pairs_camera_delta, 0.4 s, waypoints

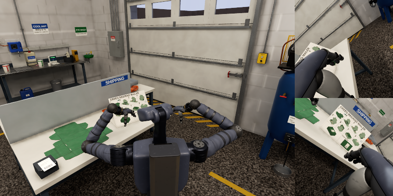R 224 159 1410, -16 82 54, -67 -49 56, 96, tips 15 -12 123, 21 106 124, 4 106 125, -13 107 122, -28 104 102. L -136 175 1393, 17 81 56, -57 55 -61, 96, tips 15 12 123, 21 -106 124, 4 -106 125, -13 -107 122, -28 -104 102. Base. Camera 1739, -2 -92 -38

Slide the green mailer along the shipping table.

R: position x=+0 y=+14 z=+6 thumb thumb_x=+0 thumb_y=+0 thumb_z=+0 ring ring_x=+0 ring_y=+0 ring_z=+0 | L: position x=+0 y=+14 z=+6 rotation rx=+0.0 ry=+0.0 rz=+0.0 | base forward=+0 left=+0 turn_left=+0.0
